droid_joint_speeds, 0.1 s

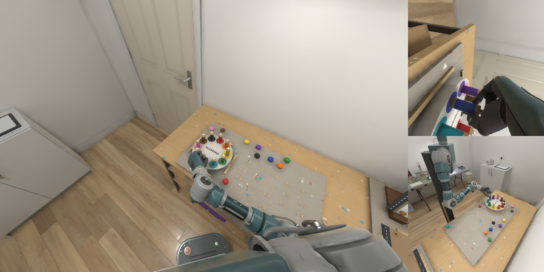R joints 2 23 -46 116 -40 -64 -5, 474 -78 102, 60 -61 -52, 71 70 1, 8, tips 15 31 124, 15 62 125, 7 45 63, -10 43 56, -22 42 51. Torso joints 860. Base. Camera 126 -17 716, 62 -12 -78, -19 -98 0

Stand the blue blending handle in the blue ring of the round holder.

[-0.01, -0.01, 0.00, -0.05, -0.04, 0.04, 0.04, 1.00, 0.000, 0.000, 0.000, 0.000, 0.000, 0.000, 0.000, 0.000, 0.000, 0.000, 0.000, 0.000, 0.000, 0.000, 0.000, 0.000, 0.000, 0.000, 0.00]
